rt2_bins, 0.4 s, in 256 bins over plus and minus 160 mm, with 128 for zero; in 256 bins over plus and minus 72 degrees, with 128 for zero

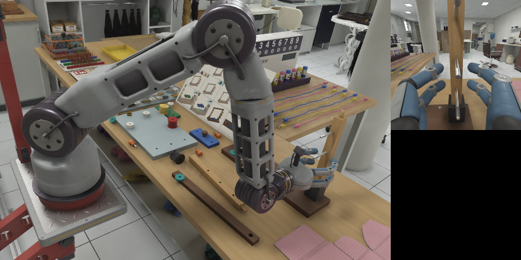R 853 -334 153, 100 -2 0, -2 -100 2, 42, tips 19 -29 146, 18 29 147, -18 29 146, -18 -29 147. Base. Camera 120 -678 648, 54 67 -51, 81 -59 8

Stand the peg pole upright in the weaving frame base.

0 79 132 125 133 135 125 169 128 128 128 128 128 128 128 128 128 128 128 128 128 128 128
